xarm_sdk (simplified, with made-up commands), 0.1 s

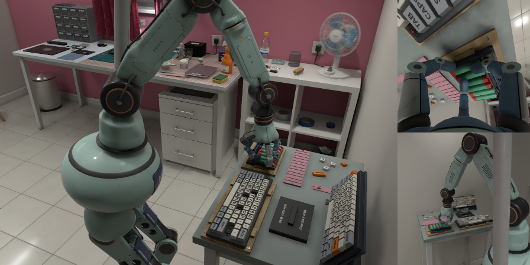R 438 8 30, 12 -6 -99, -11 99 -7, 32, tips 0 -25 133, 19 11 129, -21 12 133. Base. Camera 224 -928 675, -1 87 -50, 100 2 0
arm.set_servo_cartesian([437.9, 8.4, 30.0, -175.7, 6.6, -173.3])
arm.set_gripper_position(189)
arm.move_thumb(0.0, -24.8, 132.5)
arm.move_index(18.9, 11.2, 129.2)
arm.move_middle(-21.1, 12.5, 132.5)
base.move(0.0, 0.0, 0.0)

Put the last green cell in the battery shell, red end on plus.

arm.set_servo_cartesian([439.0, 7.3, 25.5, -175.6, 6.8, -173.2])
arm.set_gripper_position(202)
arm.move_thumb(0.0, -25.0, 132.4)
arm.move_index(22.5, 12.5, 134.4)
arm.move_middle(-21.1, 12.8, 133.0)
